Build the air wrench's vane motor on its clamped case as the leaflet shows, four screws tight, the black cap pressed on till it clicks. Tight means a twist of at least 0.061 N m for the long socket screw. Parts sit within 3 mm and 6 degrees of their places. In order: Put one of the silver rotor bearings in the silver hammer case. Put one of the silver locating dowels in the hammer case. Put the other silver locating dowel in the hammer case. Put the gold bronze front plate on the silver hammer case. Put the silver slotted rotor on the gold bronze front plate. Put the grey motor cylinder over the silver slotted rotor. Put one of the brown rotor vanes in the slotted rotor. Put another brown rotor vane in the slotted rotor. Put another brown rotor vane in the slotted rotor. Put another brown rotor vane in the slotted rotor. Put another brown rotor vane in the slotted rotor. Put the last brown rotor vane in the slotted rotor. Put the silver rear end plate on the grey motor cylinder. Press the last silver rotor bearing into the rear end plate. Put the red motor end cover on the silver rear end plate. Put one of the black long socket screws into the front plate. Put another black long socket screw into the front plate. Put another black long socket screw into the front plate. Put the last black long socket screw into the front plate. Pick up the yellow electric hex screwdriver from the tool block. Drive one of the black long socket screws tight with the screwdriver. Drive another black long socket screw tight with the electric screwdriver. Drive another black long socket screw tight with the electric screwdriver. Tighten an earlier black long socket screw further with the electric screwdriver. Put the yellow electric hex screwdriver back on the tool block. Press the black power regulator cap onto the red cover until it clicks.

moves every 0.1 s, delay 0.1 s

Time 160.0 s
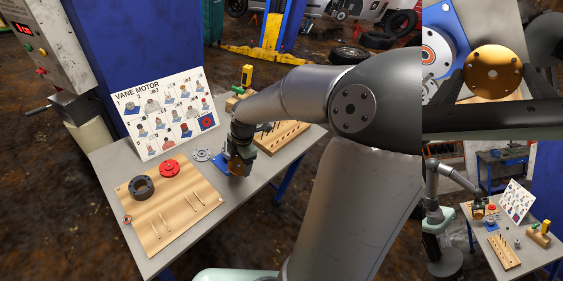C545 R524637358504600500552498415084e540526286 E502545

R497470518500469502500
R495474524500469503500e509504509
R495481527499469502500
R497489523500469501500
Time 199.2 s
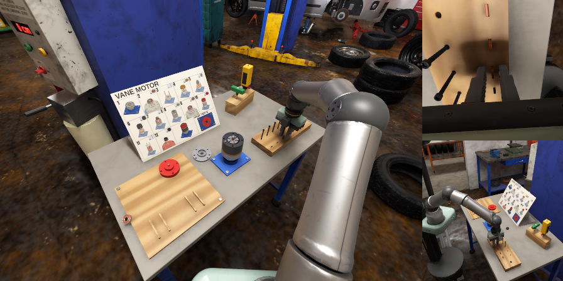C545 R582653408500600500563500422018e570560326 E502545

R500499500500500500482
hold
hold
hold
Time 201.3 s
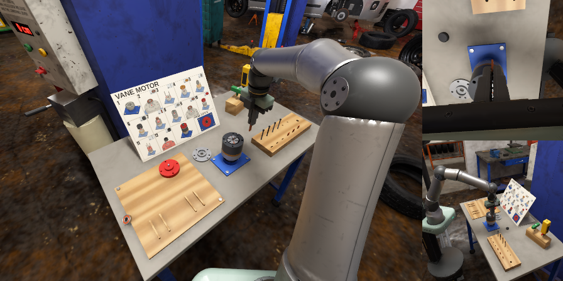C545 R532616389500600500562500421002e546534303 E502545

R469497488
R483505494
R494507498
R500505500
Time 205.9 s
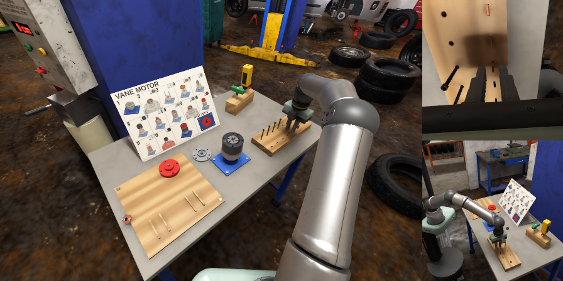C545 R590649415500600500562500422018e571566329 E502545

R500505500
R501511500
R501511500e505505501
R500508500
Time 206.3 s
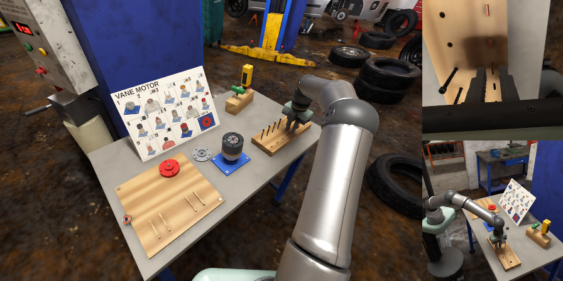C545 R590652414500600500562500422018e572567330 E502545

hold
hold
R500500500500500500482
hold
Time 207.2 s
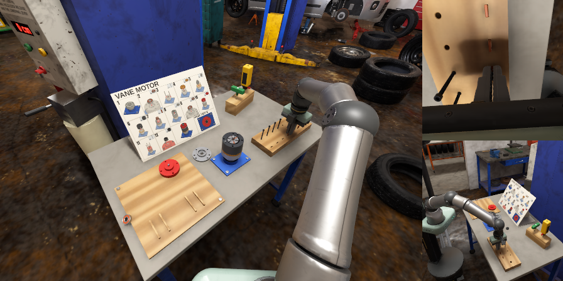C545 R590653415500600500562500422002e573568330 E502545

R500485500
R500480500
R498478500500498500500
R490475497500488500500
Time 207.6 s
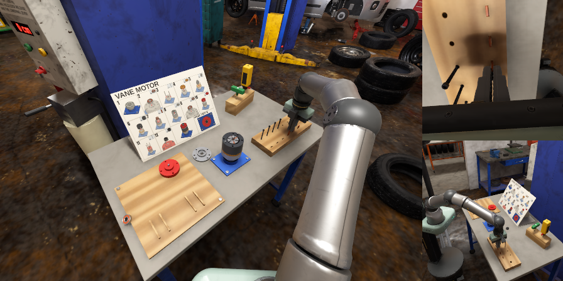C545 R590645415500600500563500423002e572565328 E502545

R480475492500478500500
R470479487500472500500
R462482484499469500500
R458483483499469500500
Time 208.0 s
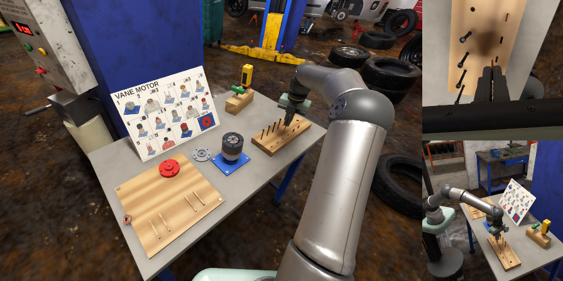C545 R577635409501600500589500454002e568555322 E502545

R458483483499469501500
R459483483500469501500e494481483
R459484483500469500500
R459483483500469500500
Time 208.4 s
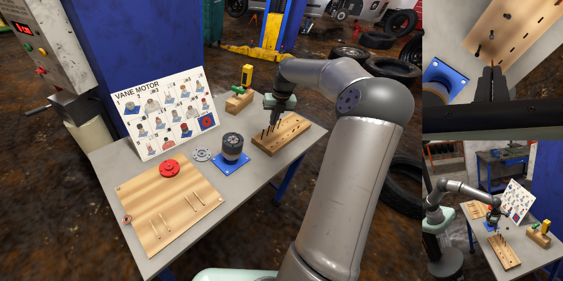C545 R561629403500600500600500495002e565548316 E502545

R457483483499469501500
R458484483499469501500
R458484483500469500500
R458483483500469500500
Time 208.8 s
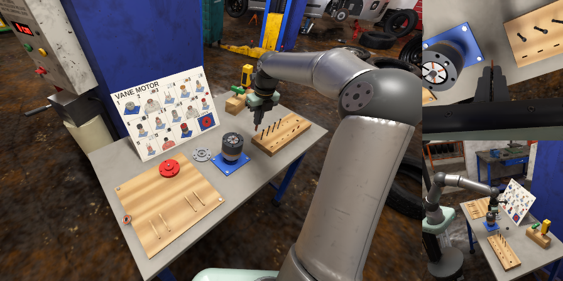C545 R542622395500600500591500542002e560541310 E502545

R459483483500469500500
R459484483499469500500e494494493
R460485484499470501500
R470496488500473501500
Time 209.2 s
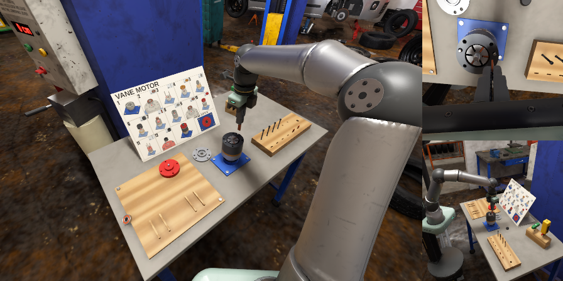C545 R521614387500600500556500583002e555537305 E502545

R481506492500478500500
R491509497500487500500
R497509499
R500505500
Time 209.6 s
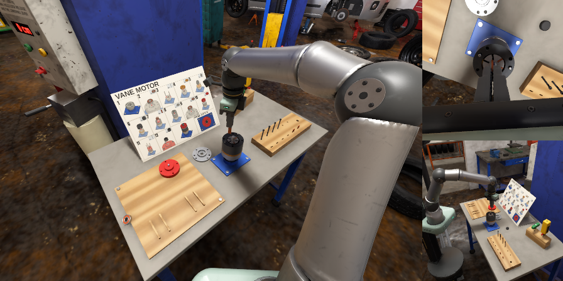C545 R516617385500600500536500593002e555537306 E502545

hold
hold
hold
R500506500
R500512500
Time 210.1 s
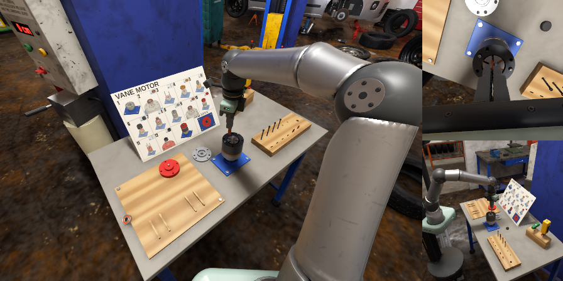C545 R516617385500600500537500593002e555537306 E502545

R500512501499500500500
R501509500
R501508500
R500509500
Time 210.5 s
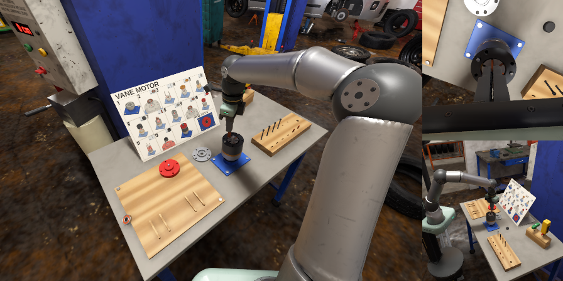C545 R516622385500600499537501593002e556539308 E502545

R500514500
R500519500
R500518500
R500513500
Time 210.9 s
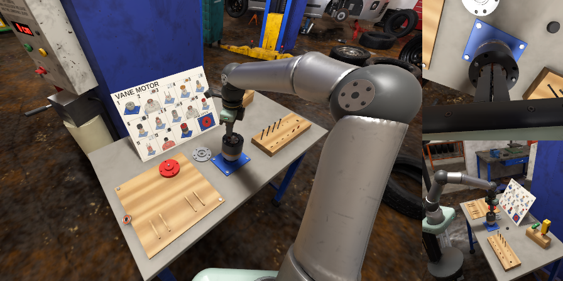C545 R516629385500600499537501593002e556541310 E502545

R501507500
hold
hold
R500500500
R500500500500500500510
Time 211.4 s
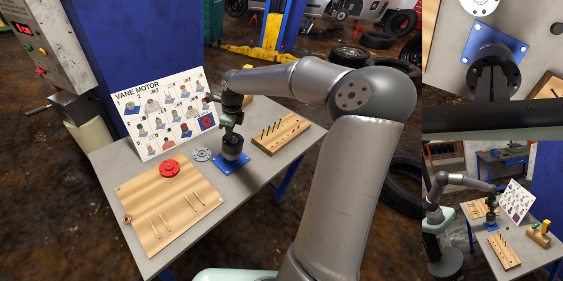C545 R516632385500600499537501593002e556541311 E502545

hold
hold
hold
R500499500
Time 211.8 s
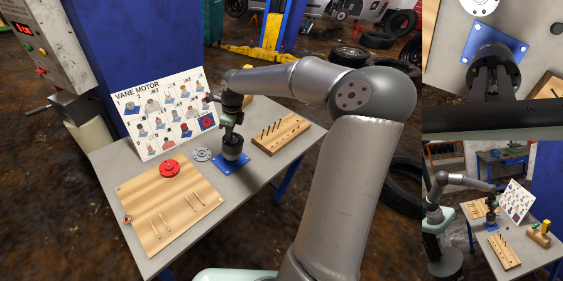C545 R516632385500600499537501593012e556541311 E502545

R500495500
R501489500500502500500
R504479502500512500500
R510472505500523500500e497493490
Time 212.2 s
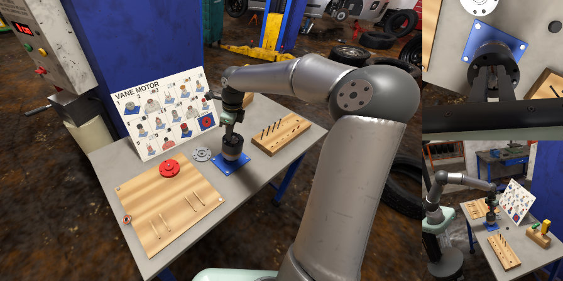C545 R516628385500600499540501592012e556540310 E502545

R521478509500529499500e500496494
R533491514500532499506e504501500
R542505519500532500500
R548514522500532500500
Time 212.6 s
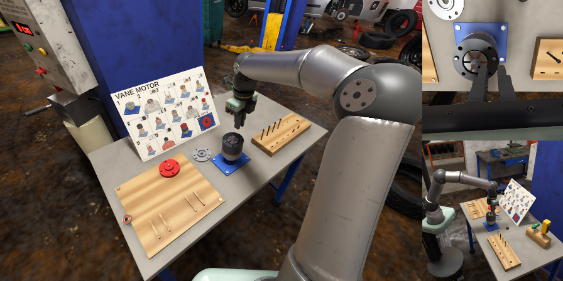C545 R528621390500600499576500564018e556539308 E502545

R551518523500532500500
R551518522501532500500
R551517522501532499500
R550517523500532499500
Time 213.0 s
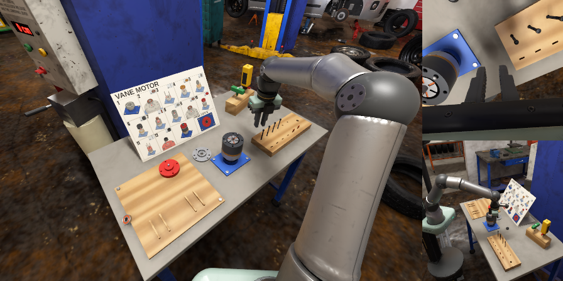C545 R553629401500600500599500513018e562546315 E502545

R550518523500532500500
R551518522501532500500
R551518522500532499500e516529520
R550518523500532499500
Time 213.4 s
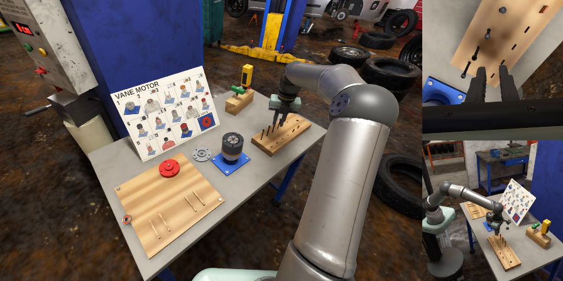C545 R576637411500600499593500464018e569557324 E502545

R550518523501532499500
R547518521501531499500
R532520514500524500500
R516521507500516500500
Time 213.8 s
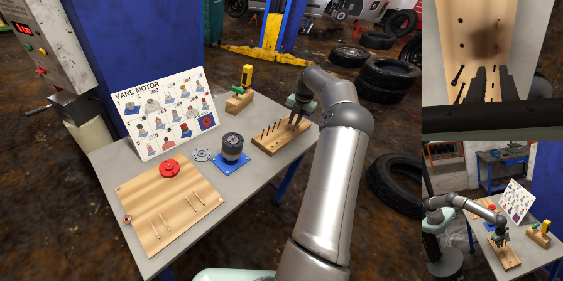C545 R595646419499600499568500427018e573574333 E502545

R505512503501509499500
hold
hold
hold
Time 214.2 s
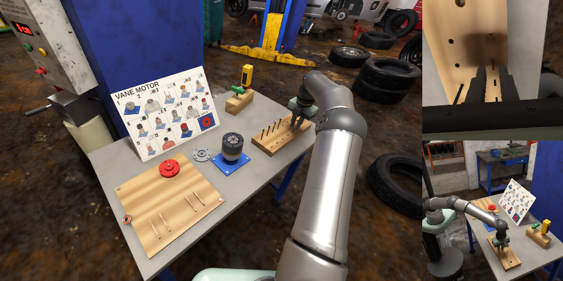C545 R597649420500600500562500421018e574576334 E502545

R501506499
R501511499
R501511500
R500508500
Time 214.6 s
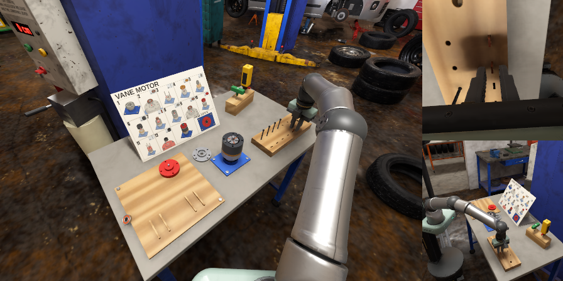C545 R597652420500600500562500422018e574576334 E502545

hold
R500501500
R500500500500500500482
hold
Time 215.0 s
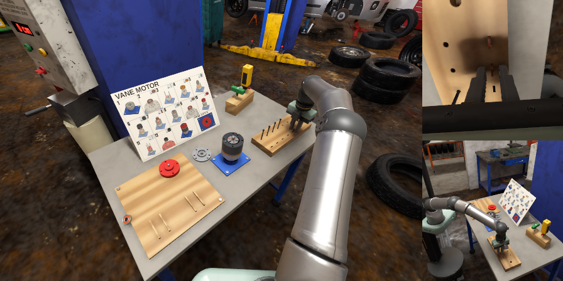C545 R597653420500600500562500422011e574577334 E502545

hold
hold
hold
hold
R500493500
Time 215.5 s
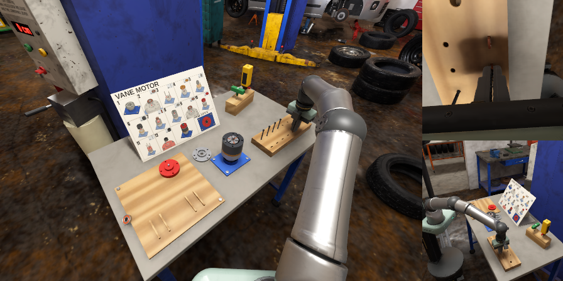C545 R597653420500600500562500422002e574577334 E502545

R500485500
R500479500
R498478499500498500500
R490477495500488501500
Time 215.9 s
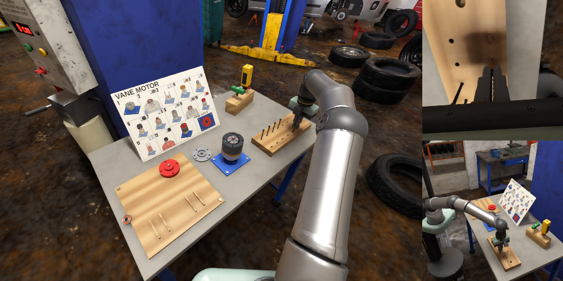C545 R597647420500600500563500422002e574575334 E502545

R481476490500477501500
R471479484500471500500
R462484480500470500500
R458485478499469500500e493469477
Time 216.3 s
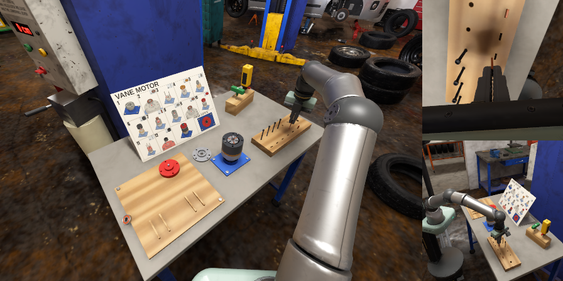C545 R584636414500600501589500454002e570560326 E502545

R459485478499469500500
R460486478500469500500
R458486478500469501500
R459485478499469500500
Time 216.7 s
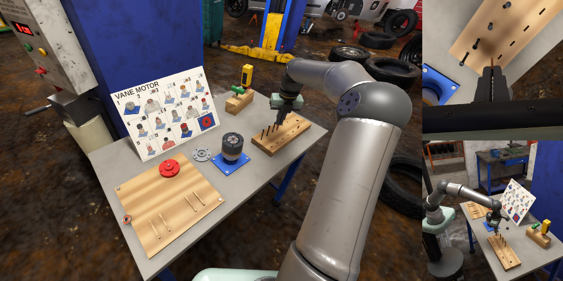C545 R566630404500600501600500501002e566548316 E502545

R460485478499469500500
R459486479500469501500
R459486479500469501500
R459485479500469500500
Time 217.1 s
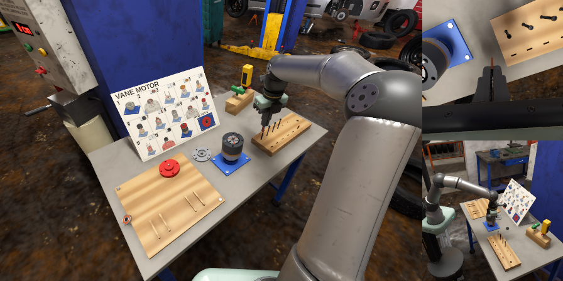C545 R547623394500600500588500548002e561540308 E502545

R459485478499469500500e493489486
R459486478499469500500
R462488480500470500500
R470496484500473501500
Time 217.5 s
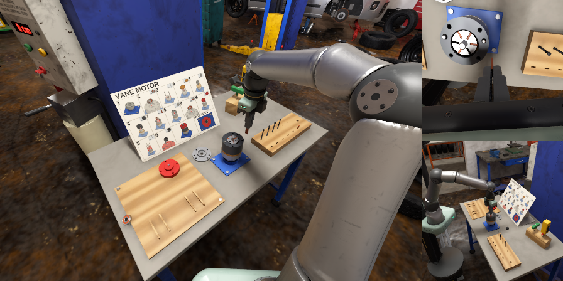C545 R531618386500600500560500580002e559537303 E502545

R481506490499478501500
R491511496500487500500
R497509499
R500505499
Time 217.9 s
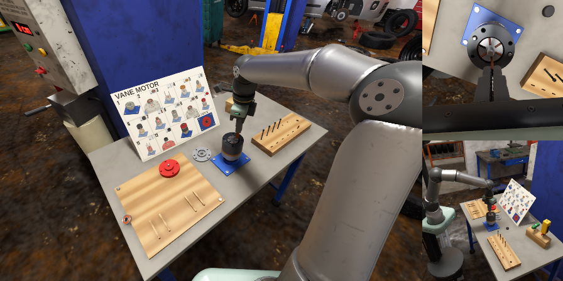C545 R524620382500600500536500593002e557535302 E502545

hold
hold
hold
R500502500500501500500
R501505500
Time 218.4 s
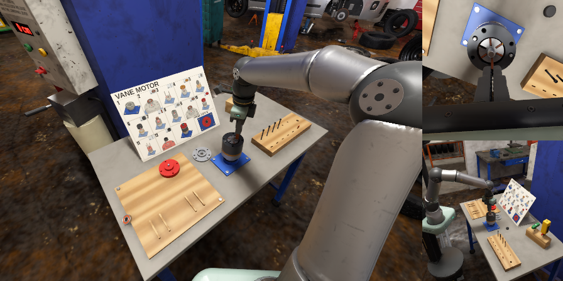C545 R524621382500600500537499593002e557535302 E502545

R501507500
R500508499
R500514499
R500520500
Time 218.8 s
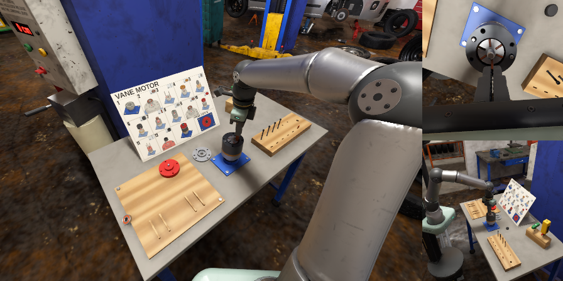C545 R524624382500600500537500593002e558536303 E502545

R500518501
R499513500
R500507500
hold
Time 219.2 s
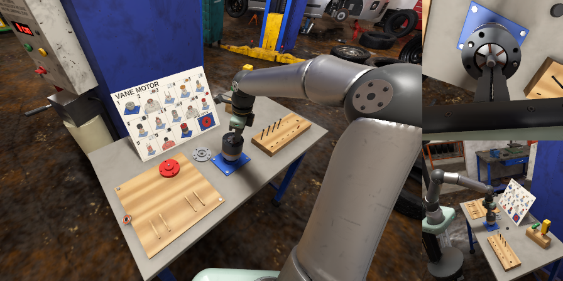C545 R524632382500600500537500593002e558538305 E502545

hold
R500500500500501500510
hold
hold
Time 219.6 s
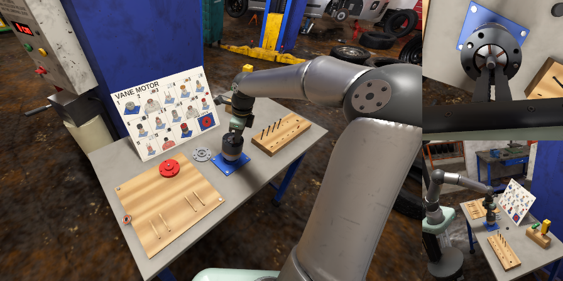C545 R524632382500600500538500592012e558538305 E502545

hold
R500499500
R500495500
R502491501500501500500
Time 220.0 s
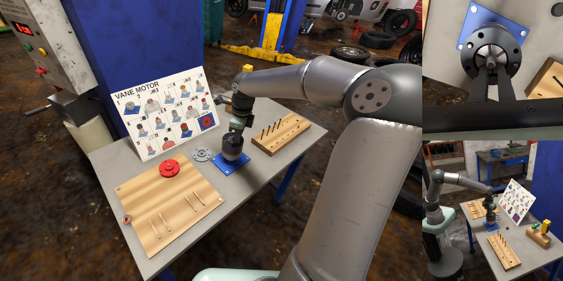C545 R524631382500600500538500592012e558538305 E502545

R511489506500511500500
R522491513501523500506e504501500
R534499520502529501500
R543508524501532501500
